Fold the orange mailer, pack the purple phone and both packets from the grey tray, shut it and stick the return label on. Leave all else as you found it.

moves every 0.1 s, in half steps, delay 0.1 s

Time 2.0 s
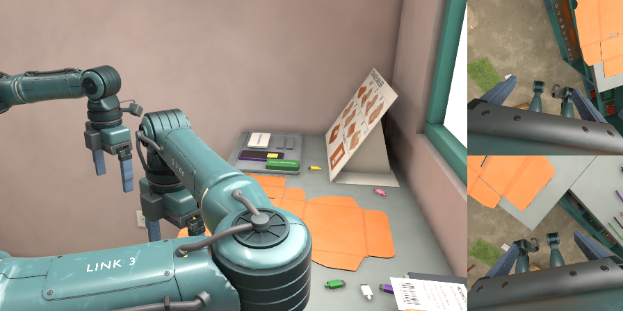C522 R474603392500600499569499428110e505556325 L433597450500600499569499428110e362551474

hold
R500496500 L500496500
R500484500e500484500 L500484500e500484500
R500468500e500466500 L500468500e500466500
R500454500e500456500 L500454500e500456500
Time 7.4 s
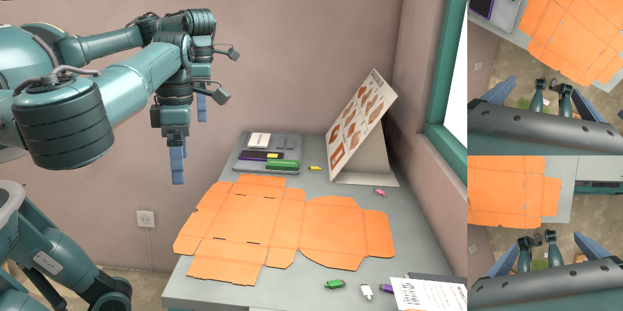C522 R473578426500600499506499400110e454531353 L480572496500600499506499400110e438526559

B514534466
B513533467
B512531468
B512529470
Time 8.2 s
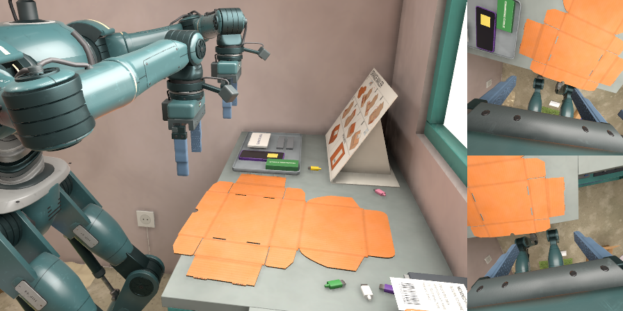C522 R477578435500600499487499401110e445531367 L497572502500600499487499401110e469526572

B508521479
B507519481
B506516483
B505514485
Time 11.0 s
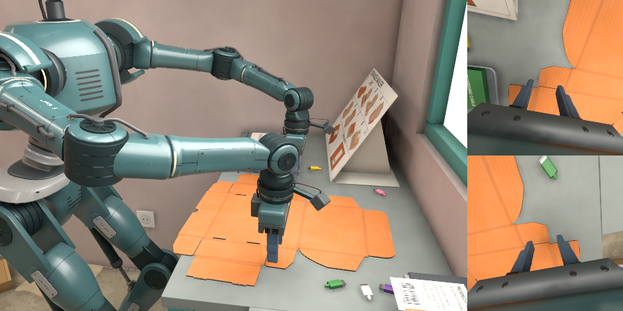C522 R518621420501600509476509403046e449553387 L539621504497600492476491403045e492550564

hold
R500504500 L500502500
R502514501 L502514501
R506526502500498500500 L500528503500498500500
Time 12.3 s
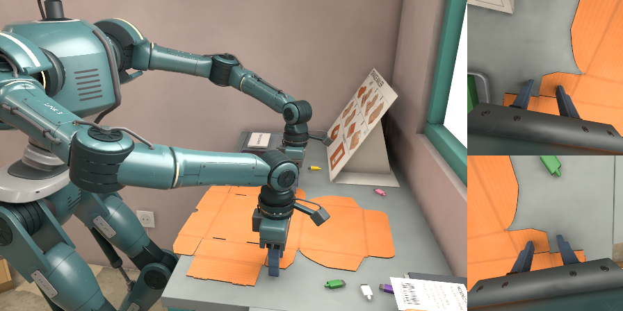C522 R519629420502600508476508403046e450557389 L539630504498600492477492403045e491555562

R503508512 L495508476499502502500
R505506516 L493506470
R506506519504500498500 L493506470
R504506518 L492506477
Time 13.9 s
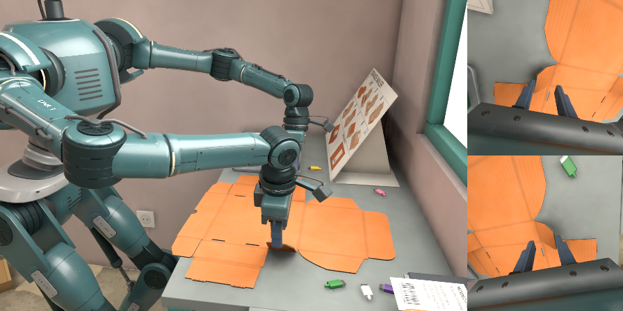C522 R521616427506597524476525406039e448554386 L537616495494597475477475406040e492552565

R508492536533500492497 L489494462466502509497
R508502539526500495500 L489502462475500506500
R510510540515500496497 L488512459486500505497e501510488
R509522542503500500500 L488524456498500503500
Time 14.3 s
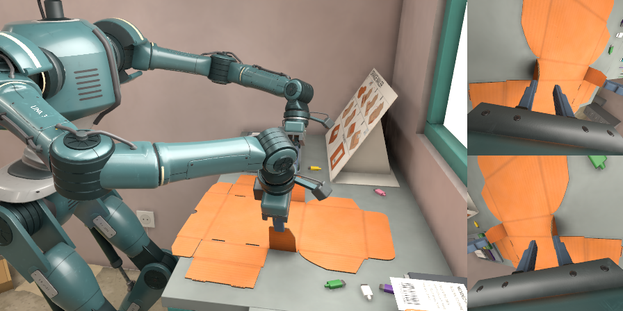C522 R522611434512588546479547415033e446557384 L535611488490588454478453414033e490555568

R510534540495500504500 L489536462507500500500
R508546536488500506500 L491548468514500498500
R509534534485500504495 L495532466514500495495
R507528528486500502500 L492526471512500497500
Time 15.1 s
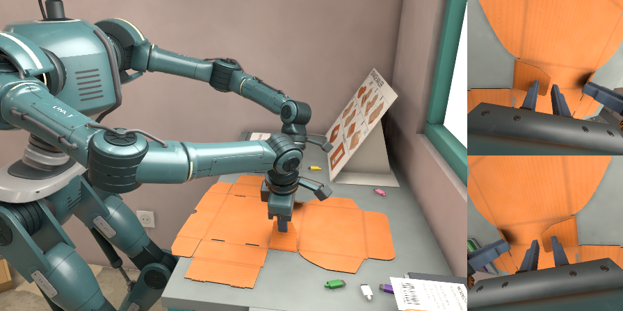C522 R526622448509593537477538410025e454560396 L532623474491593464477463410025e492558553

R500514503 L501512496
L501506498
R500496500499500502503 L500496500500500500503
R500462500493500502500 L499462502506500499500
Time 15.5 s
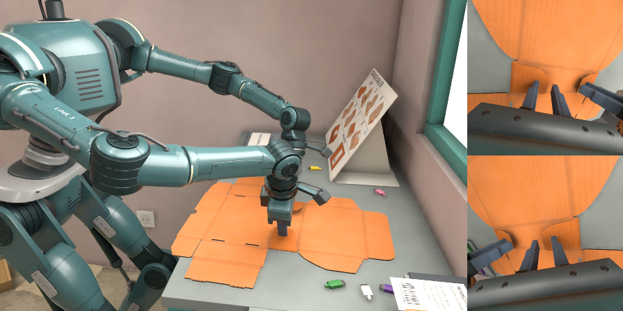C522 R526625449509593536477538410025e454562397 L531626473491593464477462410025e492559552

R497426498489500502504e510450490 L498428506512500497504
R481422486486500502500 L489422522515500496500
R459442472484500505504 L478440543518500496504
R438470459484500505500 L468470563518500496500e497462558
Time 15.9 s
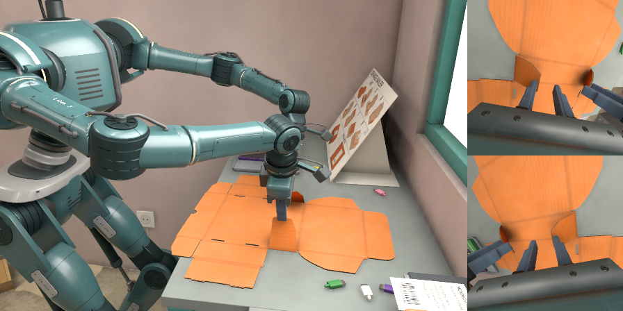C522 R524613447508595529477530408032e455553395 L530614475493595471477470408032e493552554

R427490448484500505504 L460492577515500496504
R423504443485500506500 L458504586514500498500
R428508439486500505500 L464508588514500498500
R441518429489500504500 L480518590511500498500
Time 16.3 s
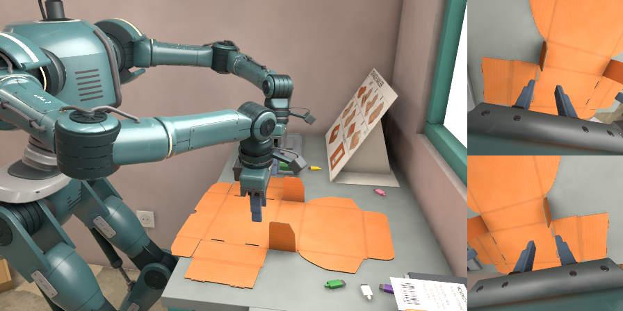C522 R509609437505598517476518405040e447549383 L522610492496598482476482405040e491546569

R457526420493498502504 L496526589508500499504
R464530418494498501500 L503532590507500500500
R464534421496500502500 L507534585e474502548
R470548433496500502500 L505548571504500501500e478508536
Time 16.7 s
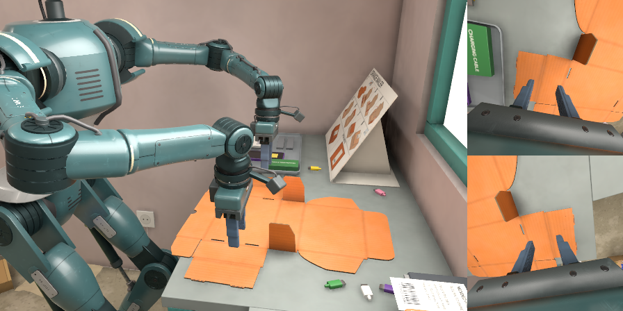C522 R498614420503599511476511404044e435549372 L520615511498599489476489404044e486547582

R480560450496500502500 L503558552e484518521
R489554474 L502554527503500500500e492520507
R497538490 L501540508e500512497
R500530500 L500530500
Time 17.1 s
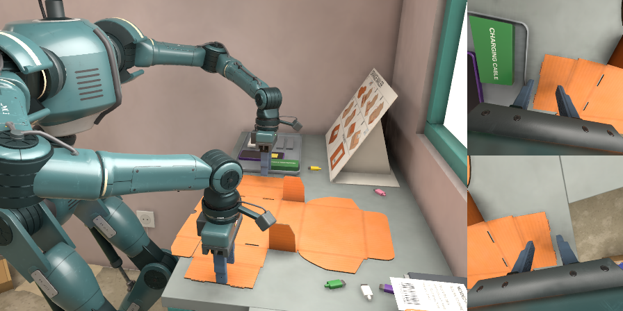C522 R493625409502600509476509403044e429552369 L521626523498600491476491403044e482550588

R502524501 L500524500
R500514500 L500512500
L500510500
hold
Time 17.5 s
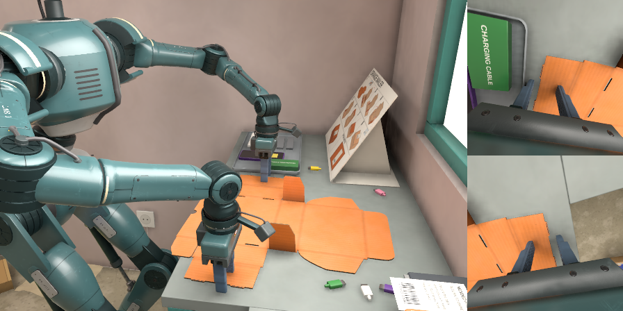C522 R493629409502600508476509403044e429554370 L521630523498600492476492403044e482551587

hold
R501508508 L496508495
R501506516 L494508488
R503506520 L490506483
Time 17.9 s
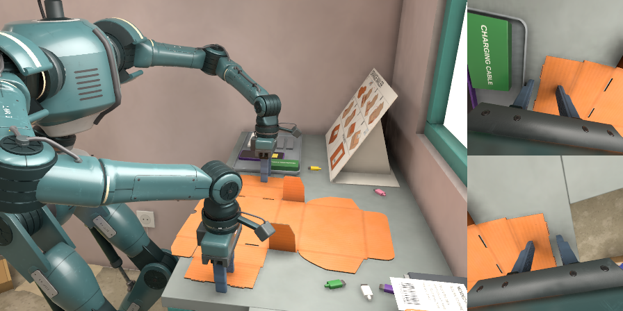C522 R493629409502600507476508403044e429554370 L521630523499600493476493403045e483551587

R503506522 L490506477
R503504522 L493506480
R501502518 L493504482
R502496511 L495498486
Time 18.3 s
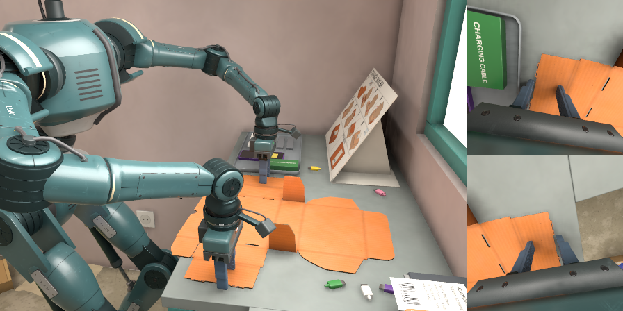C522 R494629412502600507476507403044e431554371 L520630521499600494476493403045e483551585

R501488508 L496490489
R503480510 L497480488
R503476512 L497474488
R504472515507500498500 L496472485492502501500
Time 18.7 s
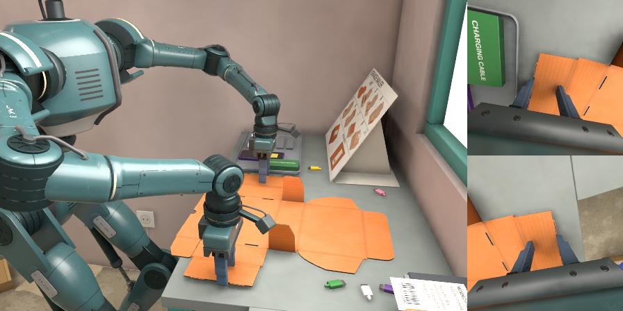C522 R494627412501600507476507403045e431553371 L520628520498600493476493403045e483551585

R504468521512500497497 L496470479488502503497
R506466525522500494500 L493468472478500506500
R507468530532500491500 L491466468468500509494
R508472536537498490500 L488472463463502510500
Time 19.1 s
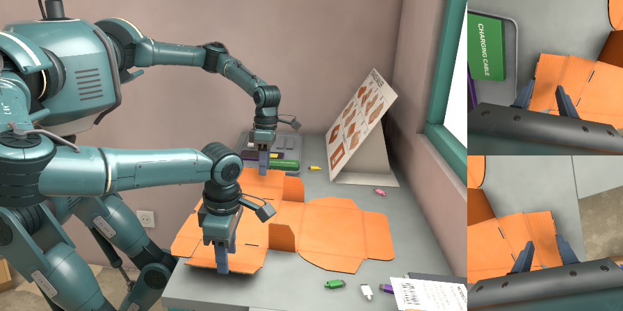C522 R494621414503599514475514404045e429552369 L520622518496599486476486404044e482549588

R510476540539498492500 L487480458461502508493
R510486543534500491488e486510495 L488490456464502508500
R510498543528500493486e496508499 L488502456472502507496
R510510540512500497500 L488512459489502504500
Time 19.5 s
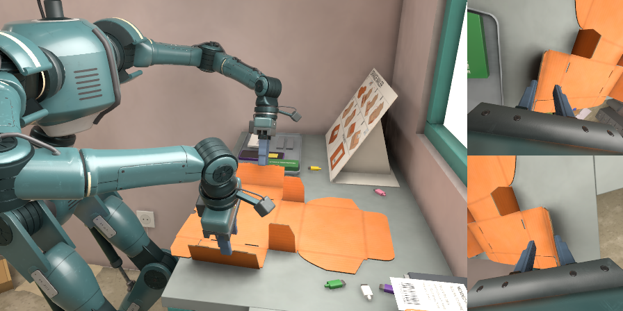C522 R496614420510593537477538410034e424552367 L518614512492592463477462410033e479550592

R508518536496500502500 L490520463504500501500e518500476
R507522528486500505500 L492526471514500498500
R501518518480500507504 L494520485521500496503
R488486509477500508500 L486488502525500496500
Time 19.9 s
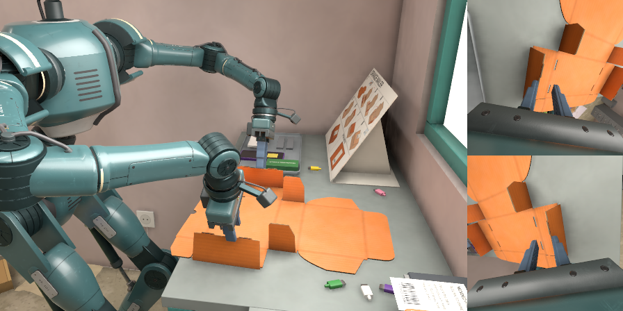C522 R498613427510592537477538410028e429552369 L516614505491592463477462410028e482550588

R468456503474500508507 L469458514526500495508
R436462505476500505500 L440464523522500494500
R410500507482500504506 L416500535519500494506
R400524510484500505500 L407524538518500496500
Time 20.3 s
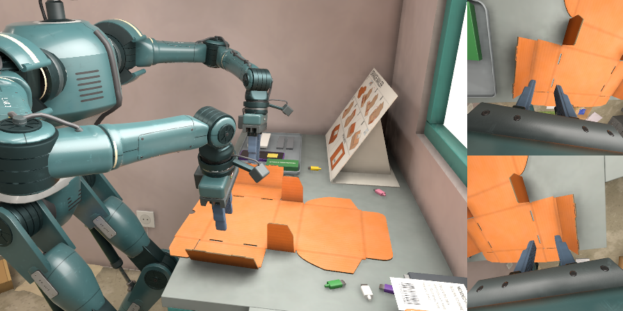C522 R490608429505598519476520405038e431547369 L509608507495598480476480405038e483545587

R404536511485500506500 L412536534515500496500e484502521
R437562508490500503500 L440562523510500497500e491516508
R472586504496500502500 L474584511e497532498
R492574501 L492574504502500501500
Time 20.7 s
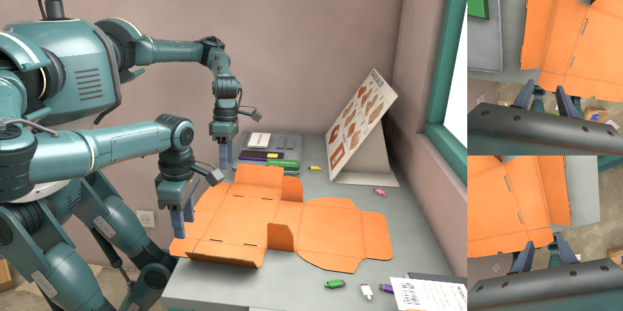C522 R471616431503600509475509404044e425549367 L491617514499600491476491403044e480546592

R497546500 L499546502
R500530500 L500530500
R500524500 L500524500
R500514500 L500514500
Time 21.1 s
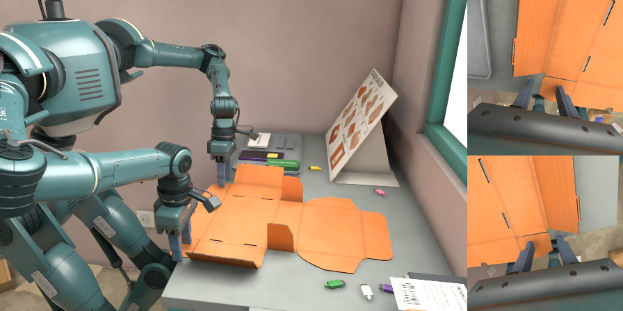C522 R470628431502600509475509403044e426554368 L490629515498600492476491403044e480552591

hold
hold
R498508506 L496508492
R499506512 L492508481
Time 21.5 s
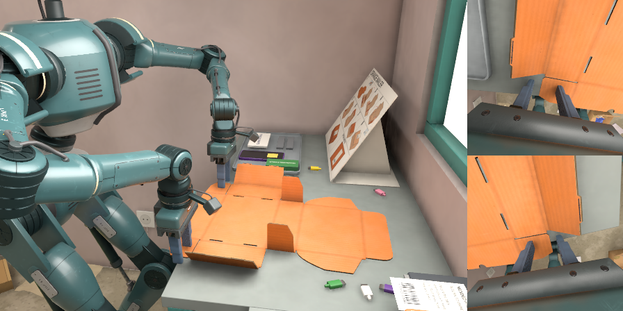C522 R470629431502600508475508403044e426555368 L490630515499600492476492403044e480552590

R500506517 L491506476
R500506523 L491506476
R502506521 L493506480
R501504518 L495504484
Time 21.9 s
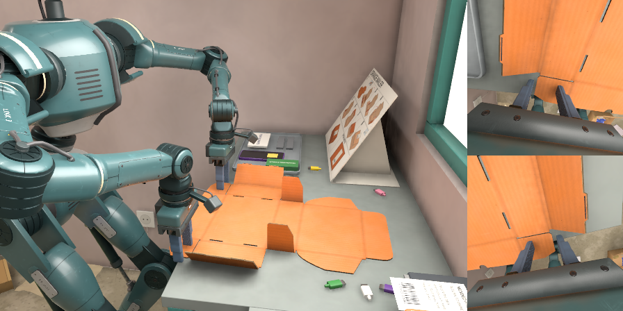C522 R470629433502600506475507403046e428555370 L489630512499600494476494403045e482553587

R500496513 L495496486
R499488512 L496488489
R502478511 L496478489
R502472514 L497472488
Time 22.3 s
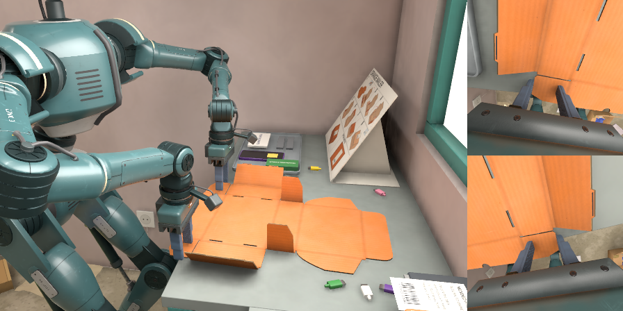C522 R470628434502600507475507403045e429555370 L489629511498600494476493403045e482553587

R504468518507498498500 L496468485492500501500
R504464521512498497496 L494466481488500503497
R506462525522500494500e484484488 L494464475479502504500
R508466529529500492496 L493466470471502508495
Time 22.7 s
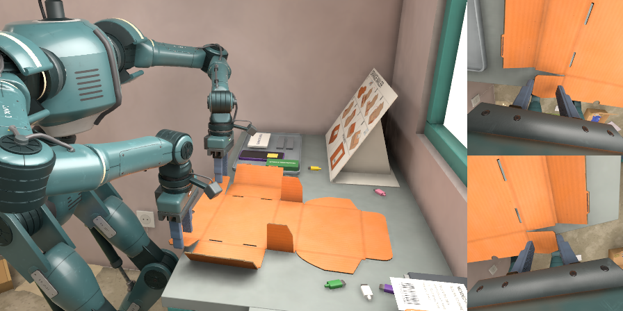C522 R471622435502600509476510403043e428553369 L488622510498600490476490403044e482550588

R509472532534500491500 L491472468466502509500
R509478534539500492496 L489478464463502510496e477502530
R509484534539498492500 L489484462462500511500e479504524
R510490537534498491496 L489492462464500511496
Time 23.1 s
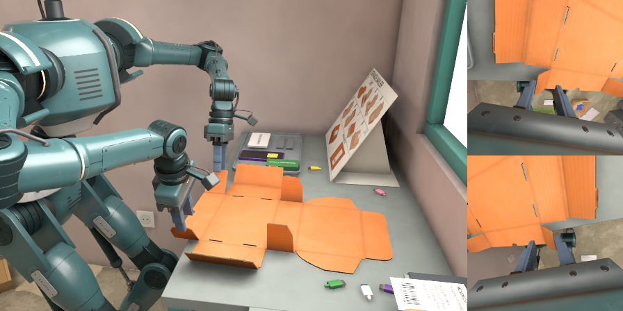C522 R472614440508595531476532408037e421551365 L487614505493595470477469408037e478549594

R511500538525500494500 L489504462474502508500
R512508541515500496497 L490512460485500504497
R512522541506500499500 L488524459496500502500
R511532538496500502500 L490536460504500501500
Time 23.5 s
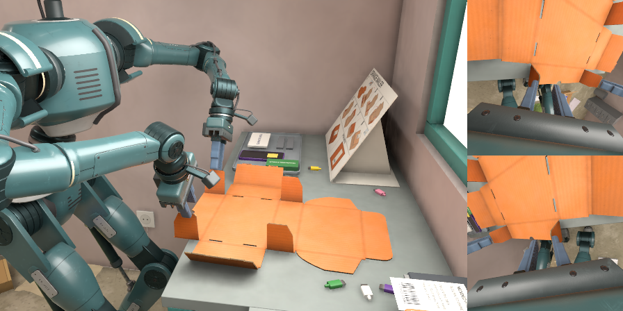C522 R473610448512587547479548415029e420552365 L485611497489587453478451415029e476550596

R510544533486500505500 L492548467513500500500
R512530534486500502495 L494530465514500495495
R506528529487500500500 L493528472514500495500
R505532524490500503500 L495532476510500497500
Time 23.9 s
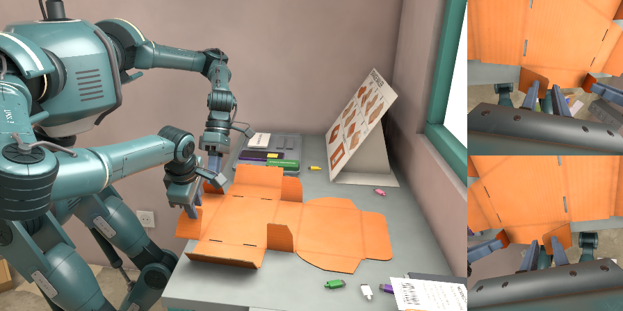C522 R476617456510591541478542412025e430557371 L483618489490591459478458412025e483554585

R504530518 L498530483506500499500
R502524511 L498524489
R502518507 L498518493
R502512504 L498512496
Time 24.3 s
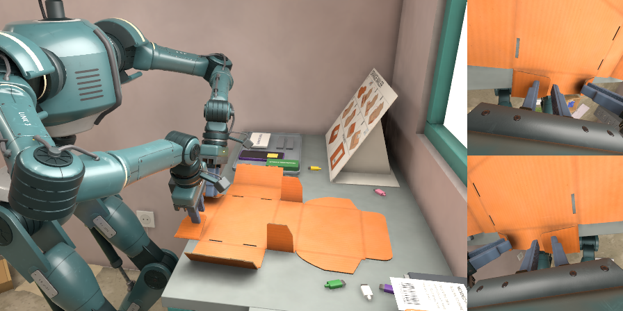C522 R477624460509593537478538410025e435560376 L482624485491593464477463410025e485557579

R502506501 L498506499
R500496500498500499500 L499500502501500498500e504490498
R497462500492500501500 L496484509510500497500e509480494
R498430499485500504518 L493468520519500494500
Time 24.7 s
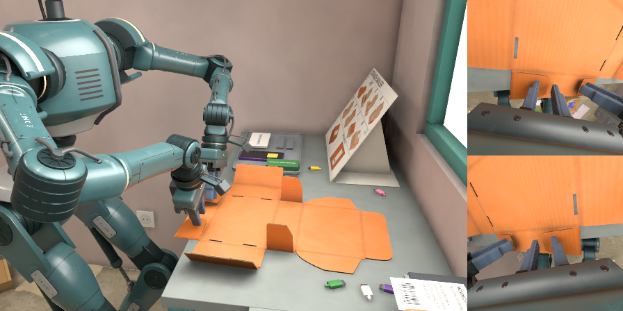C522 R477625460509593536478537410025e435560376 L482626485491593464477463410025e486557578

R524442495478502503500e545454524 L495464534524498488500
R552474491470502503537 L499470544525498484500
R571502488468500503500 L502486544523498480500
R578520486468500503531 L500500540520498477497
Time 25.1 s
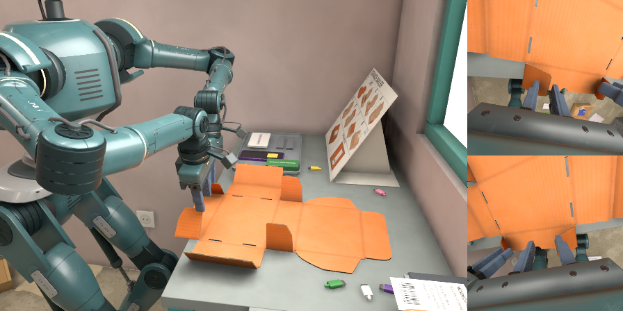C522 R482614459507598520476521405045e445552381 L481618492500598480476480405025e488551577

R567540487473500502500 L500502537518498476500
R549556492480500500500 L499502534517498478487
R525558494 L503502520508498473500
R507546498 L504500505499498472487
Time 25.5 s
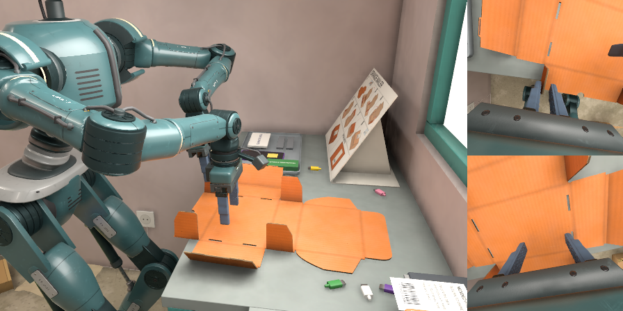C522 R496622457505600500476501403076e455552394 L481618500517598493475498403013e488549576

R500534500 L500500500498500483500
R497528500500500500500 L498500499
R497524500
R496530499
